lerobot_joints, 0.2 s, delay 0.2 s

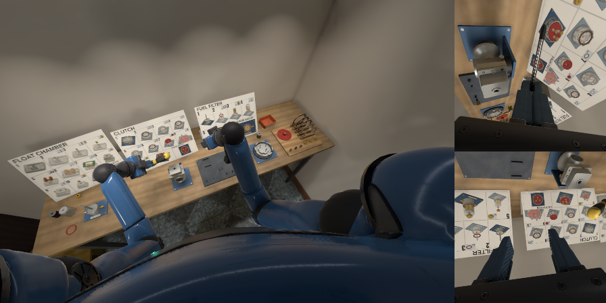R joints -22 12 131 6 -104 -1, 509 -20 373, 53 32 -78, -45 89 6, 54. L joints 25 5 107 35 -91 -101, 538 288 227, 52 -40 -76, 86 22 47, 5. Torso joints 842. Base. Camera 99 -14 914, 53 -11 -84, -21 -98 0
{"right_j1.pos": -21.8, "right_j2.pos": 11.9, "right_j3.pos": 130.7, "right_j4.pos": 5.9, "right_j5.pos": -104.4, "right_j6.pos": -0.6, "right_grip.pos": 58, "left_j1.pos": 25.1, "left_j2.pos": 5.4, "left_j3.pos": 107.3, "left_j4.pos": 35.5, "left_j5.pos": -90.9, "left_j6.pos": -100.8, "left_grip.pos": 6, "t1.pos": 841.9, "forward.pos": 0.0, "left.pos": 0.0, "turn_left.pos": 0.0}

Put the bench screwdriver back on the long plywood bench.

{"right_j1.pos": -17.3, "right_j2.pos": 5.8, "right_j3.pos": 139.9, "right_j4.pos": 0.2, "right_j5.pos": -105.5, "right_j6.pos": -1.1, "right_grip.pos": 58, "left_j1.pos": 18.7, "left_j2.pos": 13.8, "left_j3.pos": 109.1, "left_j4.pos": 3.3, "left_j5.pos": -107.9, "left_j6.pos": -94.3, "left_grip.pos": 0, "t1.pos": 841.9, "forward.pos": 0.1, "left.pos": 0.0, "turn_left.pos": 0.0}
